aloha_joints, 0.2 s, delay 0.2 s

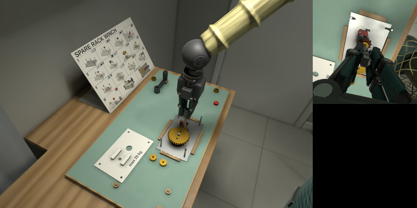R joints 151 13 32 119 -36 -47 125, 599 -49 146, 0 0 -100, -96 -26 0, 17. Torso joints 522. Camera 308 438 701, 49 -54 -69, -73 -69 2
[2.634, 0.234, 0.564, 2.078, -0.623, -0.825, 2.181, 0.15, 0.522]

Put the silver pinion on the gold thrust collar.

[2.625, 0.226, 0.555, 2.083, -0.627, -0.806, 2.183, 0.08, 0.523]
